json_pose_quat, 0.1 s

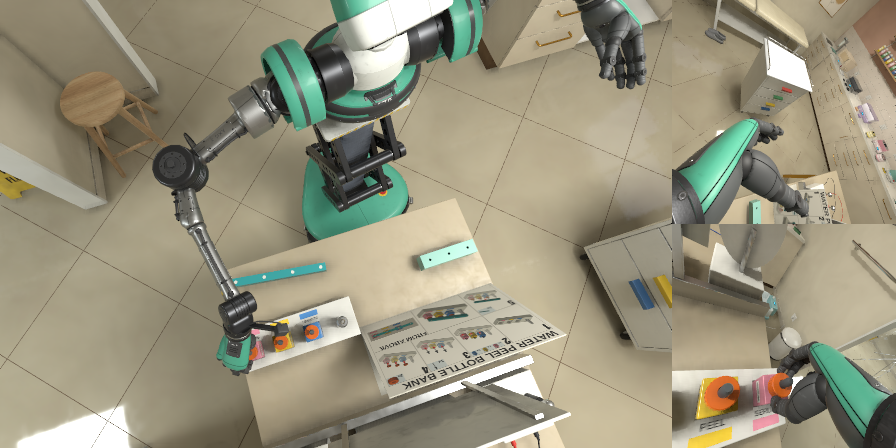R 502 -578 119, 0 1 -100, 74 -68 -1, 32, tips 14 23 124, 24 71 126, 5 70 125, -9 40 60, -21 40 55. L 385 316 544, 86 -39 -34, -22 -87 44, 96, tips 15 12 123, 21 -106 124, 4 -106 125, -13 -107 122, -28 -104 102. Base. Camera 543 -348 1110, -24 12 -96, 45 89 0
{"right": {"position": [0.502, -0.578, 0.119], "rotation": [0.005, -0.916, -0.402, 0.000], "gripper": 0.032, "thumb": [0.014, 0.023, 0.124], "index": [0.024, 0.071, 0.126], "middle": [0.005, 0.070, 0.125], "ring": [-0.009, 0.040, 0.060], "little": [-0.021, 0.040, 0.055]}, "left": {"position": [0.385, 0.316, 0.544], "rotation": [0.252, 0.818, 0.025, 0.516], "gripper": 0.096, "thumb": [0.015, 0.012, 0.123], "index": [0.021, -0.106, 0.124], "middle": [0.004, -0.106, 0.125], "ring": [-0.013, -0.107, 0.122], "little": [-0.028, -0.104, 0.102]}, "base": [0.000, 0.000, 0.000]}

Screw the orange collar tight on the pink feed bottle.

{"right": {"rotation": [0.003, -0.818, -0.575, 0.000], "gripper": 0.037, "thumb": [0.014, 0.019, 0.124], "index": [0.024, 0.075, 0.126], "middle": [0.005, 0.074, 0.125]}, "left": {"position": [0.384, 0.315, 0.545]}}
